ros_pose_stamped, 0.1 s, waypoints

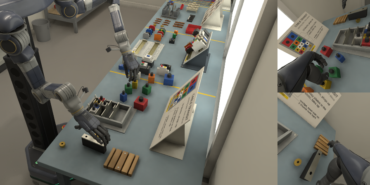R 480 -313 97, -1 -9 -100, 100 -10 0, 96, tips 15 -36 106, 21 130 107, 4 130 108, -12 131 105, -31 124 85. L 485 150 111, 0 -1 -100, -81 59 -1, 21, tips 15 -29 124, 24 -65 126, 7 -65 126, -10 -41 66, -21 -39 59. Base. Camera 877 -953 960, -22 74 -63, 95 32 5
right_pose: {position: {x: 0.4798, y: -0.3131, z: 0.0974}, orientation: {x: 0.739, y: 0.672, z: -0.034, w: 0.028}}
right_gripper: {position: 0.0960}
right_thumb: {thumb_x: 0.0149, thumb_y: -0.0361, thumb_z: 0.1058}
right_index: {index_x: 0.0209, index_y: 0.1296, index_z: 0.1070}
right_middle: {middle_x: 0.0040, middle_y: 0.1304, middle_z: 0.1084}
right_ring: {ring_x: -0.0124, ring_y: 0.1310, ring_z: 0.1049}
right_little: {little_x: -0.0307, little_y: 0.1239, little_z: 0.0848}
left_pose: {position: {x: 0.4850, y: 0.1498, z: 0.1109}, orientation: {x: 0.451, y: -0.892, z: 0.006, w: 0.002}}
left_gripper: {position: 0.0209}
left_thumb: {thumb_x: 0.0148, thumb_y: -0.0290, thumb_z: 0.1241}
left_index: {index_x: 0.0241, index_y: -0.0648, index_z: 0.1256}
left_middle: {middle_x: 0.0068, middle_y: -0.0650, middle_z: 0.1257}
left_ring: {ring_x: -0.0099, ring_y: -0.0405, ring_z: 0.0657}
left_little: {little_x: -0.0215, little_y: -0.0389, little_z: 0.0595}
base: {forward: 0.0000, left: 0.0000, turn_left: 0.000}

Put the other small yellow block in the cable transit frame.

right_pose: {position: {x: 0.4798, y: -0.3133, z: 0.0977}, orientation: {x: 0.737, y: 0.674, z: -0.031, w: 0.031}}
right_thumb: {thumb_x: 0.0150, thumb_y: -0.0356, thumb_z: 0.1065}
right_index: {index_x: 0.0208, index_y: 0.1295, index_z: 0.1071}
right_middle: {middle_x: 0.0040, middle_y: 0.1302, middle_z: 0.1081}
right_ring: {ring_x: -0.0123, ring_y: 0.1312, ring_z: 0.1048}
right_little: {little_x: -0.0308, little_y: 0.1245, little_z: 0.0841}
left_pose: {position: {x: 0.4986, y: 0.1954, z: 0.1092}, orientation: {x: 0.541, y: -0.841, z: 0.000, w: 0.003}}
left_gripper: {position: 0.0214}
left_thumb: {thumb_x: 0.0147, thumb_y: -0.0291, thumb_z: 0.1241}
left_index: {index_x: 0.0241, index_y: -0.0654, index_z: 0.1257}
left_middle: {middle_x: 0.0068, middle_y: -0.0651, middle_z: 0.1257}
left_ring: {ring_x: -0.0099, ring_y: -0.0407, ring_z: 0.0656}
left_little: {little_x: -0.0211, little_y: -0.0383, little_z: 0.0580}
base: {forward: 0.0007, left: 0.0001, turn_left: 0.000}
